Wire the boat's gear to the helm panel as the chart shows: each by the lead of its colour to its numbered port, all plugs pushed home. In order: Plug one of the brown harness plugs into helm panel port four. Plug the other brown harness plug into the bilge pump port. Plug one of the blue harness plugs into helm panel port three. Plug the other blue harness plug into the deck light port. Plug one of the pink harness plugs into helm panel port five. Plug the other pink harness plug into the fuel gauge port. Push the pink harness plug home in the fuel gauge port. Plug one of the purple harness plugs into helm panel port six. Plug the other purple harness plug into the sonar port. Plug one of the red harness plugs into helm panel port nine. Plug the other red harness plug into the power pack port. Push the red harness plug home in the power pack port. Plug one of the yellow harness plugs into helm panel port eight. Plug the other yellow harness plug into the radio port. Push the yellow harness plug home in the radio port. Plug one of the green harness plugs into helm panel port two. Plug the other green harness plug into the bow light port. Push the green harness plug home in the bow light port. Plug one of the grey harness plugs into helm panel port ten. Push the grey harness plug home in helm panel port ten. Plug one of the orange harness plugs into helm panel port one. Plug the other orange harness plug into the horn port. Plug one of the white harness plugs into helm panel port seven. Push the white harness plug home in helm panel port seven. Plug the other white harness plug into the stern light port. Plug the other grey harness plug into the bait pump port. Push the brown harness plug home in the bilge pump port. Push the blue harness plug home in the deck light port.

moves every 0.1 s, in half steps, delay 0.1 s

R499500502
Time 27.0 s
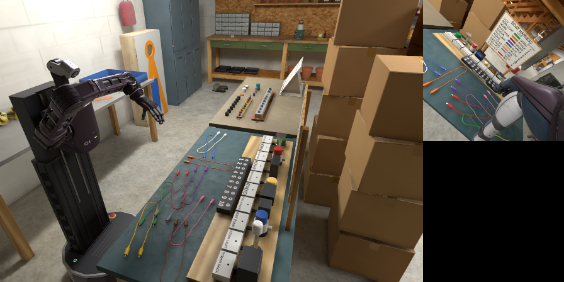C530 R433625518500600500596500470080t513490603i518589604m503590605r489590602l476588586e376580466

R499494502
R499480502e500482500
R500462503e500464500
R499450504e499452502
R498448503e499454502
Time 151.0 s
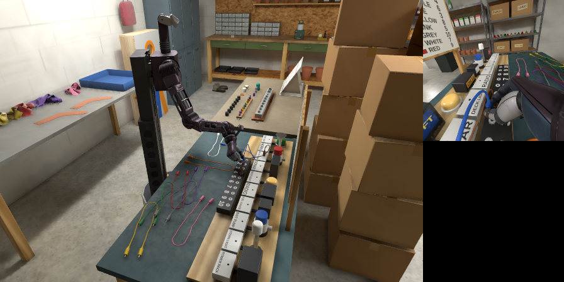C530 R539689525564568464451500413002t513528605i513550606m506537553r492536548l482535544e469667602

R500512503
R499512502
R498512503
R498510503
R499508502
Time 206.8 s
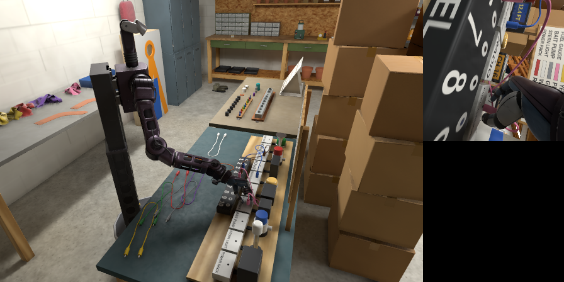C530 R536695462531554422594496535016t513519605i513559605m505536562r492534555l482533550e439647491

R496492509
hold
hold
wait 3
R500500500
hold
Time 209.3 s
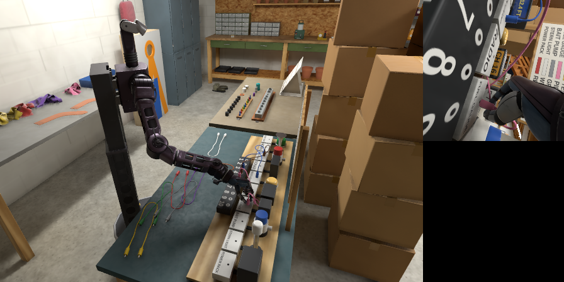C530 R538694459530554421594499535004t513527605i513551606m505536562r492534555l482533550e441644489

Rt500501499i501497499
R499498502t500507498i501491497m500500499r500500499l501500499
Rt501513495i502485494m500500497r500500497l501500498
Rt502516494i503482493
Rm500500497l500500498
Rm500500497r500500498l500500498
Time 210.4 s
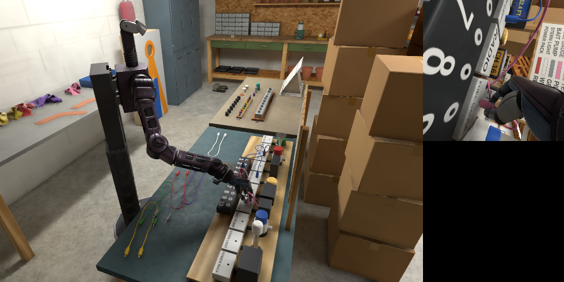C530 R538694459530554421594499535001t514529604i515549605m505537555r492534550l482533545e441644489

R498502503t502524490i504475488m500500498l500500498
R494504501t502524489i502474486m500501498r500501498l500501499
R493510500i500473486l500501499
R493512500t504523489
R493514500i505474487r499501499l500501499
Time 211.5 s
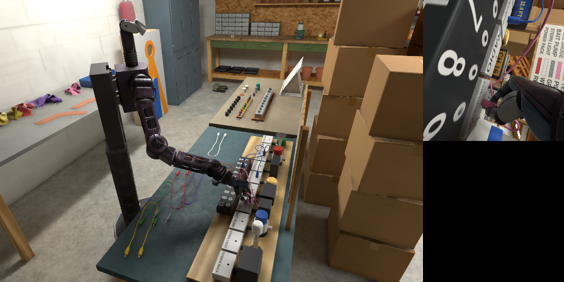C530 R537695459531554421594498535000t512531603i513551606m505538553r491536547l482535543e441645490

hold
R499506502t502511496i502485495
R502498504t500500499i500499500r500499500
R502496504t500498500i500502500
Rt500496500i499504500
Rt501492500i500508499m500500502r500500501l500500501
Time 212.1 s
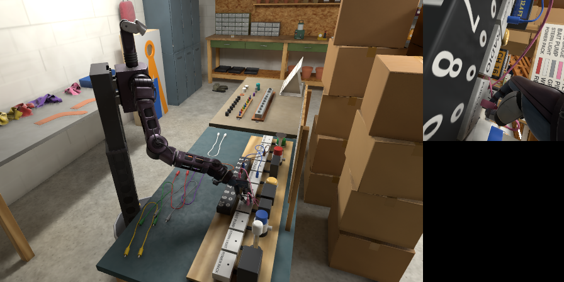C530 R537695459530554422594499535004t512528603i513554606m505538553r491535547l482535543e441645489

R499498504t501490501m500497504r500499505l501498502
Rt500494501i500504499m500499506r500499504l500498504
R499496504t500496501i500502500m500500505l500499503
R494486515m500501505r500500502l500500502
R488474531m500500502l500501503
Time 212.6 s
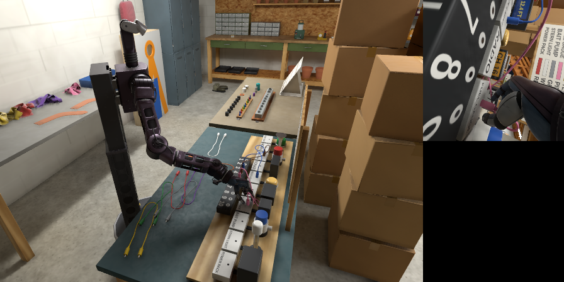C530 R537694460530554422594499535017t512519604i513561605m505536560r492534551l482533546e440644489

R483464544t500499500m500500502r500500502e480482480
R480456552m500500502r500500502l500500501e479478478
R476448547503502502500l500500501e481470474
R471444544508504503500r500500502e484462471
R469456544518508506500l501500501
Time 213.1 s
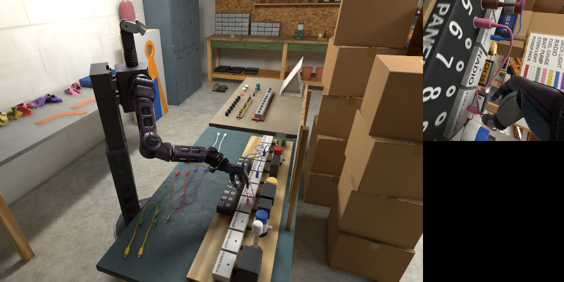C530 R532683471528557423594499534017t512518604i513561605m505536562r492534554l481534549e435638483

R465474549527512510500
R465490549533514512500l501499500
R466496547535514513500l500499500
R468500541536514511500
R469502540536514508500
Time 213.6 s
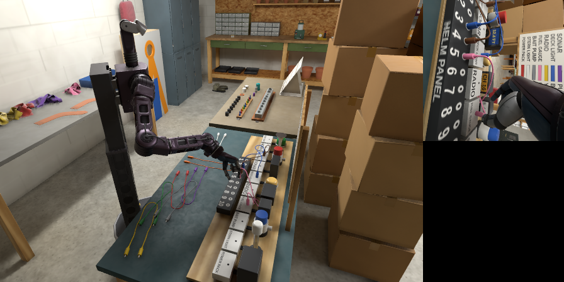C530 R523680484515578439597499523017t512518604i513561605m505536562r492534555l482533550e432634480

R471504538534514507500
R472502536534514507500
R473502535537514507500
R473504535537514507500
R473504535537514504500
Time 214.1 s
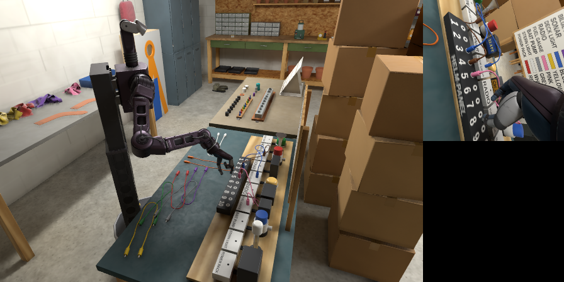C530 R515682493504594466599500511017t512518604i513561605m505536562r492534555l482533550e428636481

R473504535535512503500
R471504534535512503500
R471504534535514503500
R474504533536514501500
R474504533534514500500
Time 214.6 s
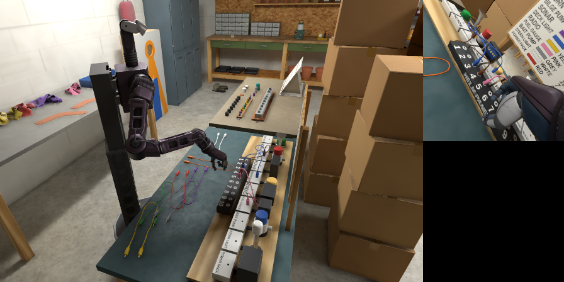C530 R508683503500600497600500499017t512518604i513561605m505536562r492534555l482533550e420642484

R471506534536514498500e464518513
R470508535536514498500
R470508535537512497500
R469510537537512497500
R469514537535514496500
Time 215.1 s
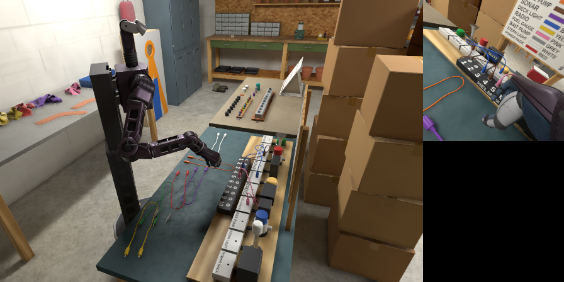C530 R500685512504596528599500487017t512518604i513561605m505536562r492534555l482533550e410647489

R469518537535514496500
R468524538536514494500
R468528538535512493500
R470534535530512492500
R474538533526510494500
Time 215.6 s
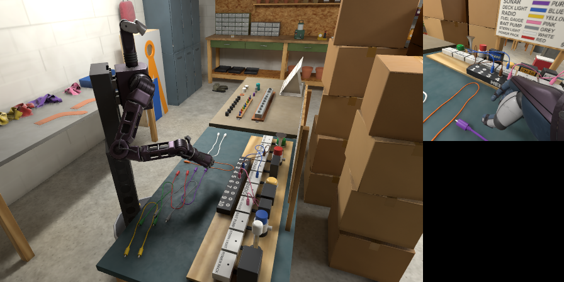C530 R493691522514583554597500475017t512518604i513561605m505536562r492534555l482533550e397654499

R476540530520508497500
R481538526511504498500
R491524516504502498500
R497510508
hold
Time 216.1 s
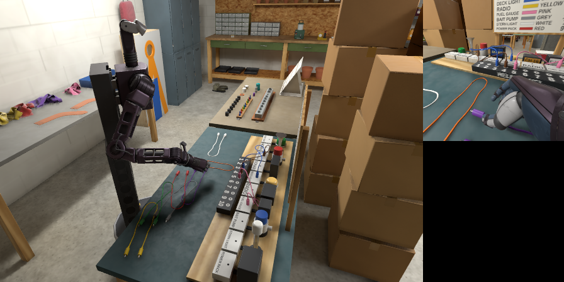C530 R489698527518577561596500471017t512518604i513561605m505536562r492534555l482533550e392656505

hold
R504518515t500504500i500496500
R507538527t501509498i501491498m500500498r500500498l501500499
R510546531t501500500i500499500m500501500r500500501l501500500
R509540526500502500500t500503500i500496500r500500501l500500501
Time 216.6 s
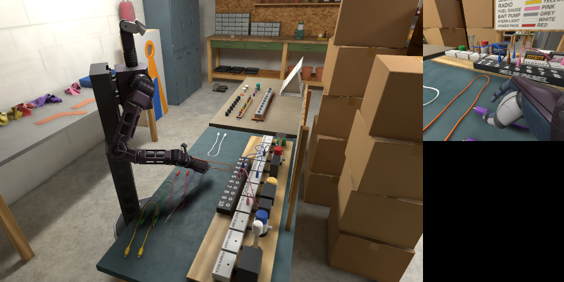C530 R490704531518577562596500471009t513524604i513555604m505536561r492534555l482533549e394659508

R504532518m500500501r500500501l500500501
R504524512
Rt500503500i500496500
Rt499503500i500496500
Rt499504500
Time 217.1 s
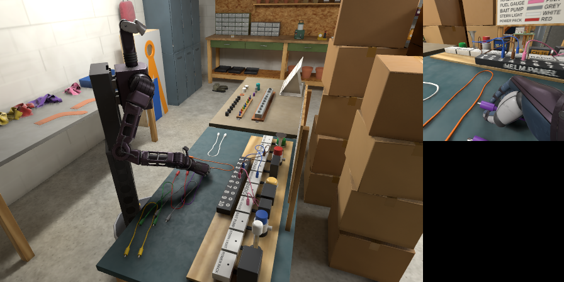C530 R491708533519577561596500470005t514526604i513552605m505536562r492534556l482533550e395662510

Ri500495500
Rt499504500i500495500
Rt499501500i500498500
Rt500507498i501493497m500500499r500500499l500500499
Rt500513495i502487494m500500497r500500497l500500498
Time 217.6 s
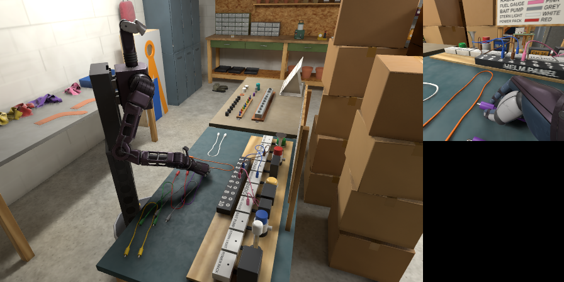C530 R491708533519577561596500470003t513527605i513551606m505536562r492534555l482533550e395662510

Rt501516494i503483493l501500498
Ri503485494m500500497l501500498
Rm500500497r500500498l501500498
Ri502485494r500500498
Rm500500497r500500498l500500498
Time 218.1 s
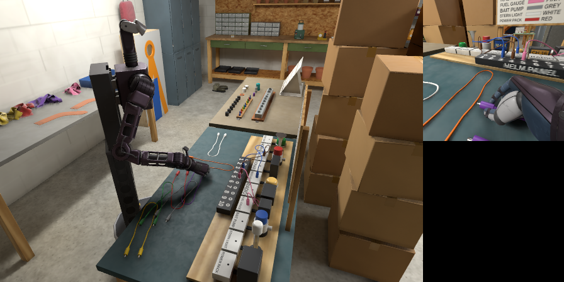C530 R491709533519577561596500470002t514528604i514549605m506537557r492534552l483533547e395662510

hold
Rm500500497r500500498l500500498
R499500502
R497484498
R496462492500500500500m500501499r500501498l500501499
R493434485505500496500t500510497i502490497m500501499
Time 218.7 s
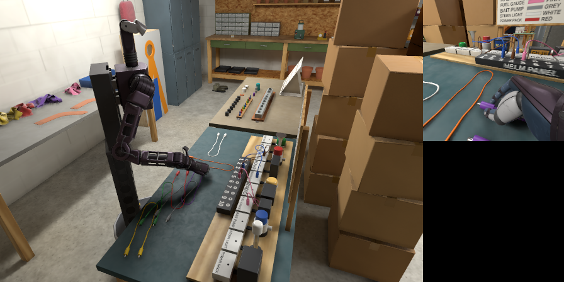C530 R491707533519577561596500470002t514528604i513549605m506537554r492534549l482533544e394661510

R490414480513502492500t500506498i501494498
R484398474523502489500t500507498i501492498r499501499l500501499e469456461
R481394472528502485500t501509498i502490497e465450460
R477392467530500482500t501511497i502489496e462448468
R474394464531500480500t501513496i502488495r500501499e460458484
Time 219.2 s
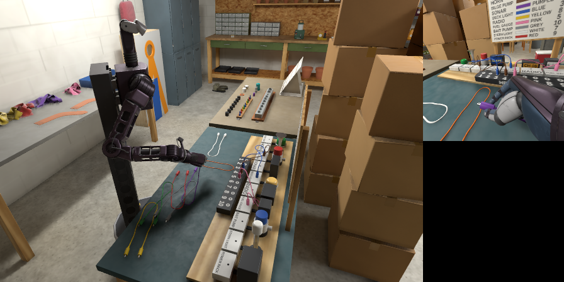C530 R487683527526564572595497469003t513528604i514549605m506538553r491535547l482535543e386650501

R469396461534502480500t502514495i502486495e459474505
R467398460536502481500t502516494i502485494e463492521
R466400458537500479500e473504527
R466400458536498477500
R469402458536498477500
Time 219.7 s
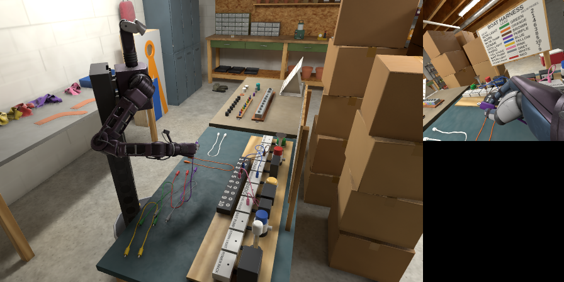C530 R479656517535536587594490466002t513529604i513549605m506538553r491536547l482535543e377647505

R469402458536498477500
R468402462536498477500
R468400465536498477500
R469396471536498477500
R472394477535496478500e517522510
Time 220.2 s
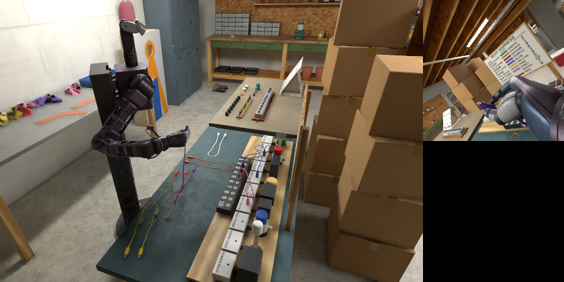C530 R470630506538501593591482463002t513529604i513549605m506538553r491536547l482535543e377649508

R472390487533494477500e526530511
R474390491532496479500e532532510
R475390494529496479500e541532507
R476392495527496483500e550532502
R478404497523496485500e547522492
